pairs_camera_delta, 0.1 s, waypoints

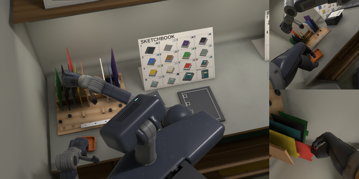R -326 -71 1627, -23 -43 87, -97 21 -15, 0, tips 16 42 123, 21 53 123, 5 54 124, -10 40 66, -21 39 59. L -218 285 1438, 6 52 85, -10 85 -51, 8, tips 15 -31 124, 15 -62 125, 6 -44 74, -10 -40 66, -22 -39 60. Base. Camera 1422, -4 -63 -77

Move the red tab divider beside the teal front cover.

R: position x=-11 y=+26 z=+27 rotation rx=+1.5 ry=+4.0 rz=-3.3 thumb thumb_x=+4 thumb_y=+19 thumb_z=-8 index index_x=-1 index_y=-12 index_z=-6 middle middle_x=+0 middle_y=-6 middle_z=-3 ring ring_x=+0 ring_y=+0 ring_z=+0 little little_x=+0 little_y=+0 little_z=-1 | L: position x=+0 y=+0 z=+0 rotation rx=-0.1 ry=+0.0 rz=-0.1 grip=+1 thumb thumb_x=+0 thumb_y=+0 thumb_z=+0 index index_x=+0 index_y=-1 index_z=+0 middle middle_x=+0 middle_y=+0 middle_z=+0 ring ring_x=+0 ring_y=+0 ring_z=+0 little little_x=+0 little_y=+0 little_z=+0 | base forward=+0 left=+0 turn_left=+0.0
